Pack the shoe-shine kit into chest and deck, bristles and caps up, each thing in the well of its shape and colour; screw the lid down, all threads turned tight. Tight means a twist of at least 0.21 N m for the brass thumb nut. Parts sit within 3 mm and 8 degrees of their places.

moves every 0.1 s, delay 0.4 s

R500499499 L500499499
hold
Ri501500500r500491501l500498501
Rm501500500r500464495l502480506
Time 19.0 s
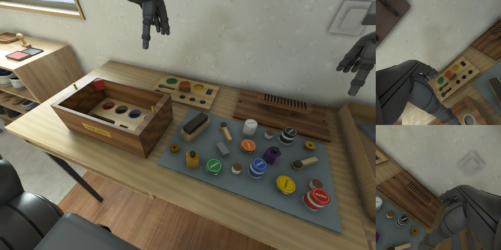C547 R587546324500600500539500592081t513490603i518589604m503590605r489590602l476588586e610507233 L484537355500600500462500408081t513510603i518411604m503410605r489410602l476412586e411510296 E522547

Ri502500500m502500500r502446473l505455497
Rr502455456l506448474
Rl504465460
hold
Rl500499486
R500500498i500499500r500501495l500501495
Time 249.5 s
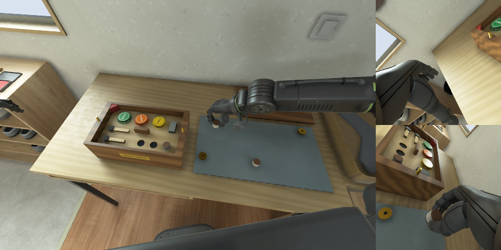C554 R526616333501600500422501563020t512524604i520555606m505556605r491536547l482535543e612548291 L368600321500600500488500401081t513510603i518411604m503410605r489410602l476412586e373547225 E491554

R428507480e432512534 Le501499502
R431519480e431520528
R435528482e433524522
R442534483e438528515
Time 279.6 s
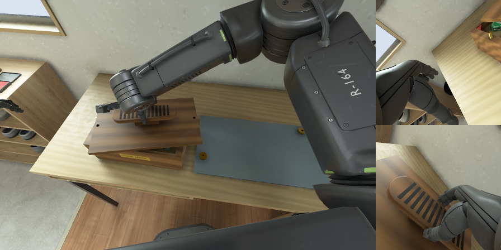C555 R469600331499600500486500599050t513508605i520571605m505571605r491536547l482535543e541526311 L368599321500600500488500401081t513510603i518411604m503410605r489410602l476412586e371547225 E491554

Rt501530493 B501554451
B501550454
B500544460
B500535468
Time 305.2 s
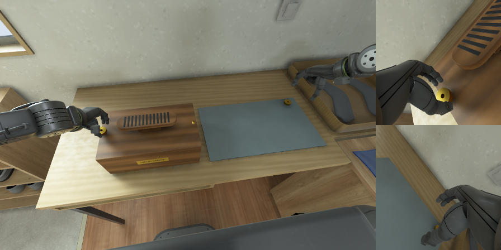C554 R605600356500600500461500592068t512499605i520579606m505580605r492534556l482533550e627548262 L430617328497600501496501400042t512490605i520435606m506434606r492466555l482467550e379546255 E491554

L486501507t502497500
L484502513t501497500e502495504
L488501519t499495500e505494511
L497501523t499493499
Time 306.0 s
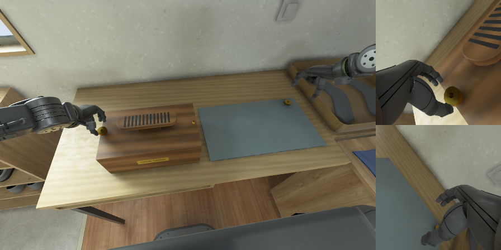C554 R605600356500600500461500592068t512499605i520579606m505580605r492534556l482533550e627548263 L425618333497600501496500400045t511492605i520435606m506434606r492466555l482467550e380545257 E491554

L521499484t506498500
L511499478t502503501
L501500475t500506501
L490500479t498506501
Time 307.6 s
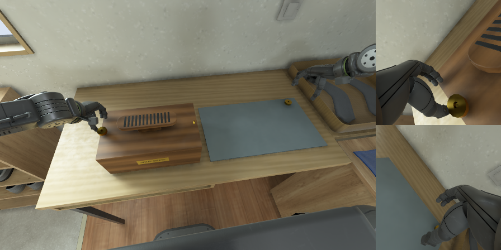C555 R605600356500600500461500592068t512499605i520579606m505580605r492534556l482533550e628547262 L427617335497600501496500400043t506490604i520435606m506434606r492466555l482467550e381544258 E491554

L503500474t508507501
L492501476t504510501
L483501482t500511501
L478501492
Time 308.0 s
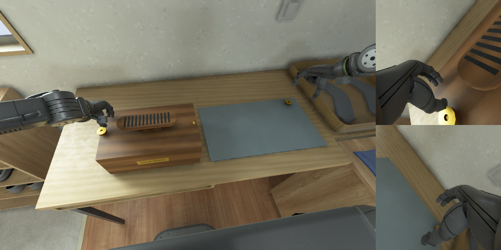C555 R605600355500600500461500592068t512499605i520579606m505580605r492534556l482533550e627548261 L433617334497600501496501400031t513478604i520435606m506434606r492466555l482467550e382544261 E491554

L477500502t496504500e496498490
L481500512t496501500e501495501
L488499518t495498500
L498500522t496495500
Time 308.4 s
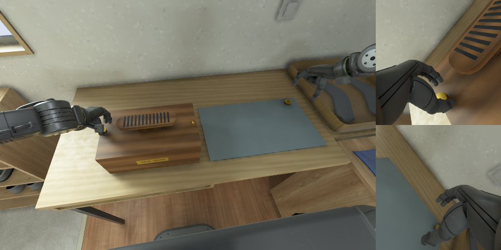C554 R605600356499600500461500592068t512499605i520579606m505580605r492534556l482533550e627548262 L430617329497600501496501400042t518489605i520435606m506434606r492466555l482467550e379546256 E491554

L507499522t497492500
L516499517t500490500
L523499508t503489500
L525499496t507490500
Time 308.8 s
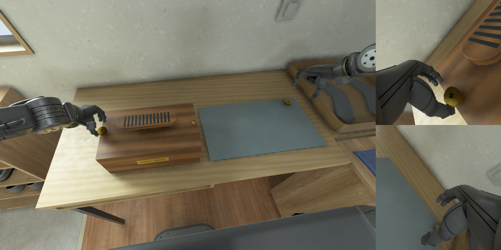C554 R605600356500600500461500592068t512499605i520579606m505580605r492534556l482533550e627548262 L425617333497600501496500400048t512495604i520435606m506434606r492466555l482467550e380544257 E491554

L522499485t509494501
L513499477t509499501
L503500474t507504501
L492501477t504508501
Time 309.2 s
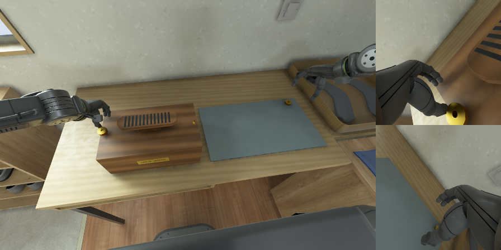C555 R605600356500600500461500592068t512499605i520579606m505580605r492534556l482533550e628547261 L431617336497600501496500400035t507482604i520435606m506434606r492466555l482467550e383544261 E491554

L484501481t501510501
L485501488t497511501
L489501493t494511501
Lt493508500
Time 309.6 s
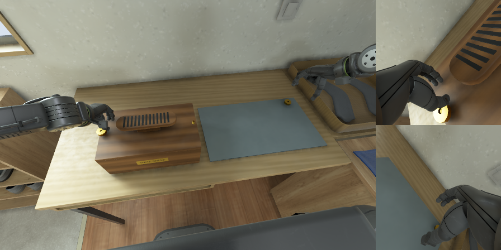C555 R605600355499600500461500592068t512499605i520579606m505580605r492534556l482533550e627548261 L433617331497600501496501400029t517477604i520435606m506434606r492466555l482467550e381545260 E491554

L497500499t493504500
Lt497498500
Lt499496500
L498499499
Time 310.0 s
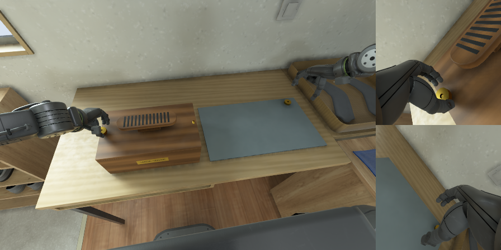C554 R605600356499600500461500592068t512499605i520579606m505580605r492534556l482533550e627548262 L429618328497600501496501400042t516490605i520435606m506434606r492466555l482467550e379546255 E491554

L490499500
L482499504t500497500e497496493
L480499513e500494500
L485499521
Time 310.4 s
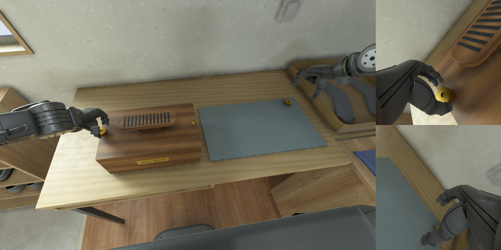C554 R605600356499600500461500592068t512499605i520579606m505580605r492534556l482533550e627548262 L429618328497600501496501400041t513489605i520435606m506434606r492466555l482467550e379546254 E491554

L498500526
L511500525
L521499516
L526499505t501500500
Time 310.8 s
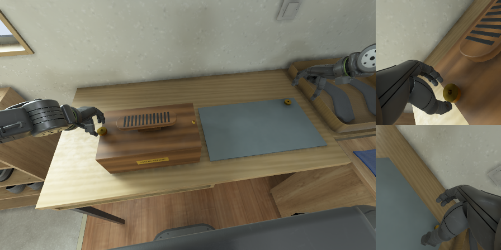C554 R605600356500600500461500592068t512499605i520579606m505580605r492534556l482533550e627548262 L424618331498600501496501400040t512487605i520435606m506434606r492466555l482467550e379545254 E491554

L525499492
L521499483t504502500
L512500476
L502500474t504507500
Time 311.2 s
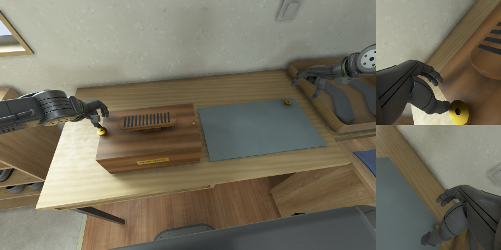C555 R605600356500600500461500592068t512499605i520579606m505580605r492534556l482533550e627548262 L428618337497600500496500400038t510485605i520435606m506434606r492466555l482467550e381544259 E491554

L491501476t502510501
L484501480t499511501e491498481
L484501487t496511501e493498485
Lt494507500
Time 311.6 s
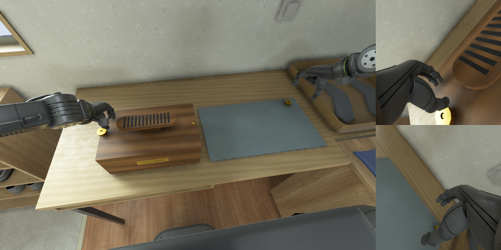C555 R605600355499600500460500592068t512499605i520579606m505580605r492534556l482533550e627548261 L433617332497600501496501400032t516480604i520435606m506434606r492466555l482467550e381545260 E491554

Lt495503500
Lt498497500
Lt499495500
Lt500495500
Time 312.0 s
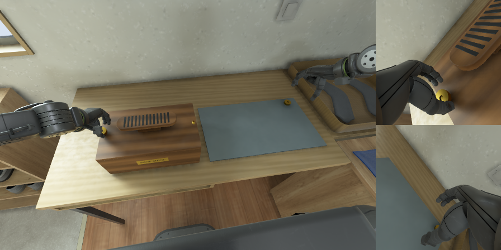C554 R605600356499600500461500592068t512499605i520579606m505580605r492534556l482533550e627548262 L430618328497600501496501400044t514491605i520435606m506434606r492466555l482467550e379545256 E491554

L499499497t500499500i500502500m500503500
L499500495t501493499i499505499m499504499
L499500492t501483497i499510498m499508498r500500498l500500498
L500501493t502473493i499514497m499513496l501500498
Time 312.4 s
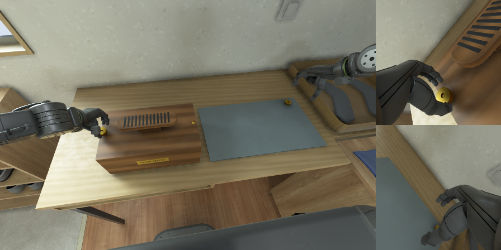C554 R605600356499600500461500592068t512499605i520579606m505580605r492534556l482533550e627548262 L429618328497600501496501400042t512489605i520435606m506434606r492466555l482467550e379545255 E491554

Lt503470490i499514496m500514495r500500498
Li499512497r500500498l501500498
Lt503473490i498516495m500513496r500500498
L500499499t503472490m499514496r500500498l500500498
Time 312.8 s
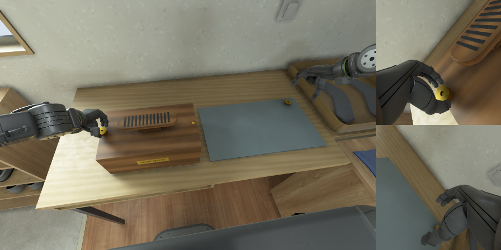C554 R605600356500600500461500592068t512499605i520579606m505580605r492534556l482533550e627548262 L429618327497600501496501400029t513483604i519442604m505440604r492466554l482467549e379545254 E491554

Li498516495r500500498l500500498
Lr500500498
hold
Lt504471489r500500498l500499498
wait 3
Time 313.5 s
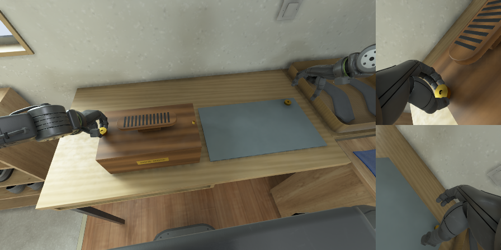C554 R605600356500600500461500592068t512499605i520579606m505580605r492534556l482533550e627548262 L429618326497600501496501400022t512479604i520445605m504444604r492466549l482467545e378545254 E491554

L499500498m500513494r500499499l500499499
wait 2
L499500498500508500500
L499500498500516500500r499499499
L499500498500522500500e496503490
L499500498500525500500
L499500498500526500500
L499500498501527500500e498500494
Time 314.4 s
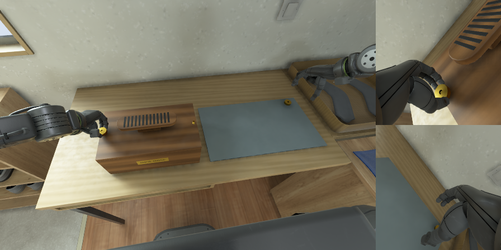C554 R605600356499600500461500592068t512499605i520579606m505580605r492534556l482533550e627548262 L429618326497600501493501400022t513479604i520445605m504444604r492465547l482465543e378545252 E491554

L499500498501527499500
L499500499501526499500t500473489i497516494m501513495r500499500e499502498
L500500499500522499500
L500500499500517500500e500505501
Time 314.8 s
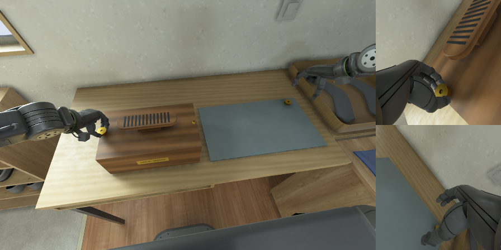C554 R605600356500600500461500592068t512499605i520579606m505580605r492534556l482533550e627548262 L429618326497600501467500405022t515478604i520444605m504444604r491464547l482465543e377545250 E491554

L500499499500497500500t497473489e500500501
Le501499502
hold
Lt496473489
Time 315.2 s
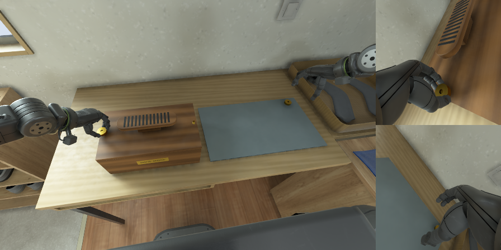C554 R605600356499600500461500592068t512499605i520579606m505580605r492534556l482533550e627548262 L429618326498600502444501417021t517478604i519444605m504444604r491464547l482465543e377546249 E491554

hold
L499500499500501500500
L499500499500509500500
L499500499500517500500e500504501
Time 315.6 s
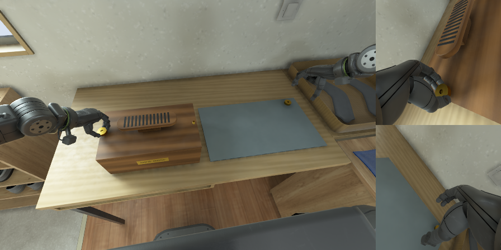C554 R605600356499600500461500592068t512499605i520579606m505580605r492534556l482533550e627548262 L429618326498600502448501415022t516478604i519444605m504444604r491464547l482465543e377546249 E491554

L499500498501523500500t496473489
L499500499501526500500
L499500499501527499500
L499500499500527499500t494473489
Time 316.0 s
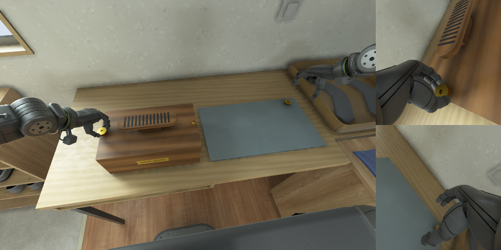C554 R605600356499600500461500592068t512499605i520579606m505580605r492534556l482533550e627548262 L429618326498600502445500416022t516478604i519444605m504444604r491464547l482465543e377546250 E491554

L499500499500528499500
L500500499500528500500
L500499499500528500500
L499499499500527500500t491473489
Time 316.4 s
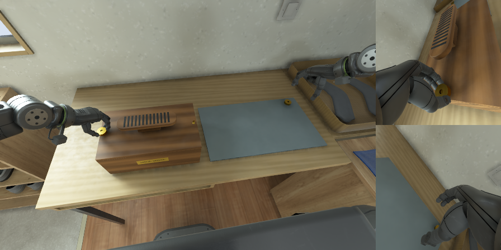C554 R605600356499600500461500592068t512499605i520579606m505580605r492534556l482533550e627548262 L429618326499600503425501433022t516478604i519444605m504444604r491464547l482465543e377547251 E491554

L499500498500522500500
L499500498500517500500
L499499499500499500500t488473489
L500499499500495500500
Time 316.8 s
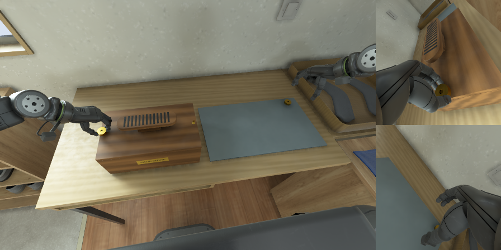C554 R605600356499600500461500592068t512499605i520579606m505580605r492534556l482533550e627548262 L429618326499600503410501457022t518478604i518444605m504445604r491464547l482465543e378550254 E491554

Lt487473488
hold
hold
Lt492475490i499515495
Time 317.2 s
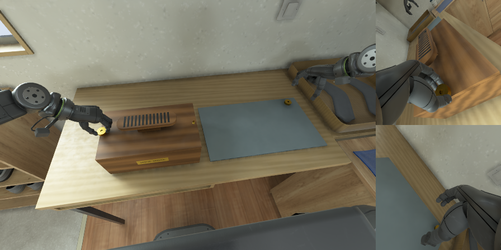C554 R605600356499600500461500592068t512499605i520579606m505580605r492534556l482533550e627548262 L429618326500600502405501470021t518478604i518444605m504445604r491464547l482465543e379551255 E491554

Lt495489497i500507498m501505498
Lt500501500i500499500m500499500
L499500499i500499500
Lt499501500i500498500m500498500
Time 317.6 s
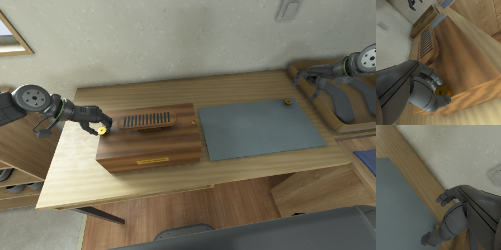C554 R605600356499600500461500592068t512499605i520579606m505580605r492534556l482533550e627548262 L429618326500600503407501464022t517479604i518444605m504445604r491464547l482465543e379550254 E491554

Lt498502500i500498500m500498500
Lt498503500i500496500m500496500
Lt496509500i500492500m500490500r500502502l500500502
Lt496508500i501493500m501492500r500501503l500501503
Lt497505500i501496500r500502506l501502505
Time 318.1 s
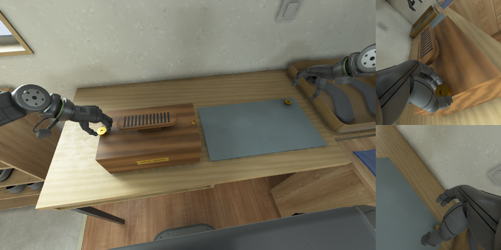C554 R605600356500600500461500592068t512499605i520579606m505580605r492534556l482533550e627548262 L429618326500600503406501465026t518481604i518442605m504442604r491464547l482465543e379550254 E491554

Lt498501500r500501503l500501503
Li501500500r500502503l500500503
Lm501500500r500501503l500500502
Lr500500503
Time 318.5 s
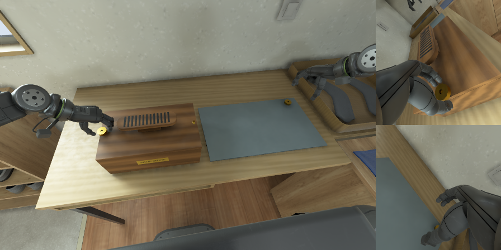C554 R605600356500600500461500592068t512499605i520579606m505580605r492534556l482533550e627548262 L429618326500600502406501465043t514489604i519434605m504434605r491465550l482466546e379551254 E491554

Lr500500502
Lr500499501l501500501
hold
L500499499i500499500m500499500
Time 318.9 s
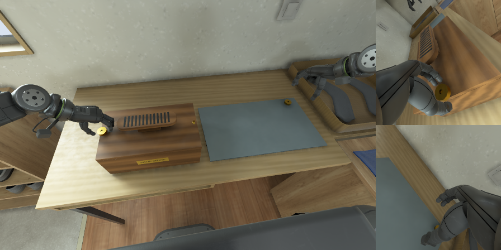C554 R605600356500600500461500592068t512499605i520579606m505580605r492534556l482533550e627548262 L429618326500600502406501465042t513489604i520434605m505433605r491467555l482467549e379551254 E491554

L500489499
L500476499
L506463501500499500500
L516456504500497500500t499499500i500501500e502483504
L532461509500494500500t500496500m500501500e507482515
L547472515500491500500t499499500i500500501m500500501e514481528
L560484519499489500500t500497500i500501500m500501500e521483539
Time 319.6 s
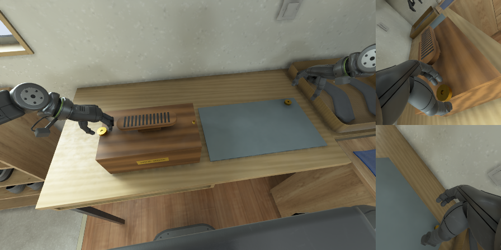C554 R605600356500600500461500592068t512499605i520579606m505580605r492534556l482533550e627548262 L429614326500600503406501465043t513489604i520433605m506433604r491466555l482467550e378549253 E491554

L567492522499487499500t500501500m500501500e527483545
L571496522500486499500i500501500m500501500e534481549
L573498522500486499500
L574499522501486499500
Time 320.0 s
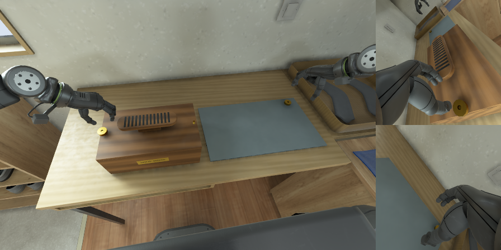C554 R605600356500600500461500592068t512499605i520579606m505580605r492534556l482533550e627548262 L437604328499600502408500461040t513486604i520434605m506433605r491466555l482467550e380545257 E491554

L574500522501486499500
L574500523501486499500e558484548
L574500523500486499500e563486545
L574500523500486499500e566491541
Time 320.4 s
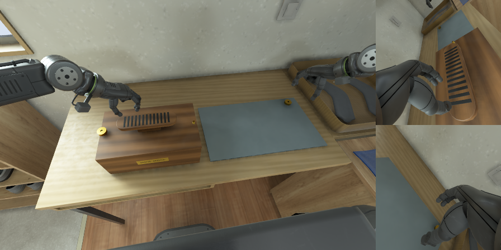C555 R605600356500600500461500592068t512499605i520579606m505580605r492534556l482533550e627547262 L458602335499600501415500448040t513487604i520434605m506434605r491466555l482467550e389539271 E491554

L573500523501486499500e568495536
L573501523501486499500e571501532
L573502523501486499500e574504527
L572503523501486499500
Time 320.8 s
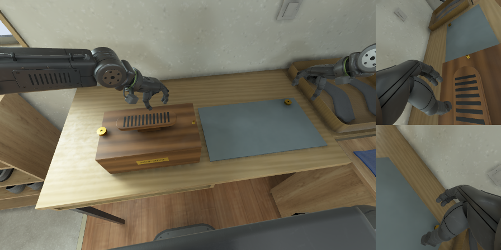C555 R605600356500600500461500592068t512499605i520579606m505580605r492534556l482533550e627548262 L480602343499600500423499436040t513487604i520434606m506434605r491466555l482467550e405534286 E491554

L570503522501487499500
L562503519501488499500e564523512
L550502515501490499500e551528508
L533501509
